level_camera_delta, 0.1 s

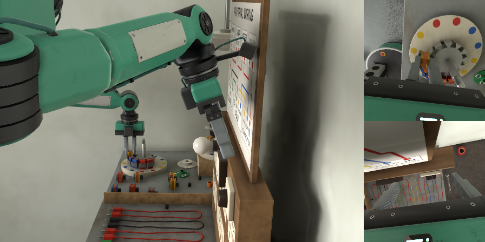R 79 244 681, 35 94 0, -1 0 -100, 110. L -201 580 1463, 0 100 0, 100 0 -1, 17. Base. Camera 653, 0 30 96, 100 -1 0

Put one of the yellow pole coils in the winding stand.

R500500500 L500505500500500500490 B500500500
